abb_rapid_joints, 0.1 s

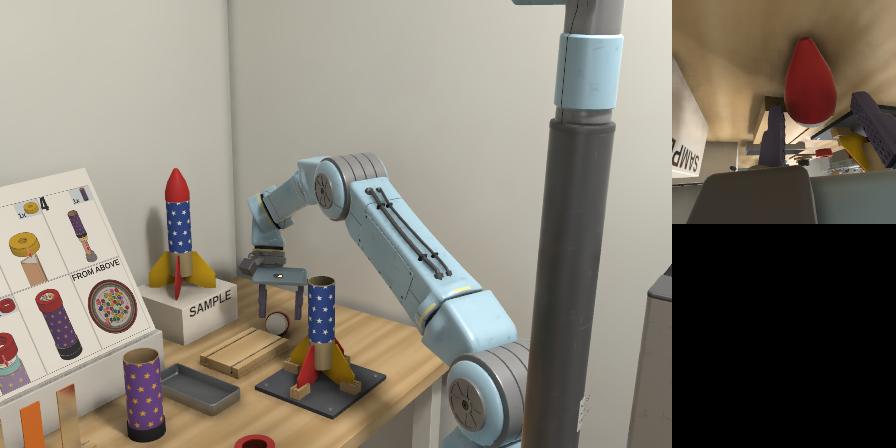R joints 24 59 -2 60 -14 94 3, 634 -222 44, -17 31 -93, -88 -48 0, 57. Torso joints 455. Camera -258 825 660, 54 -78 -30, -82 -57 1
MoveAbsJ [24.2,58.5,-1.6,60.2,-14.4,94.1,2.8], vmax, fine, tool0;
g_MoveTo 57.0;
Set_torso [455.0];

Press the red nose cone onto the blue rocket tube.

MoveAbsJ [24.3,59.2,-1.5,61.4,-13.3,91.6,3.4], vmax, fine, tool0;
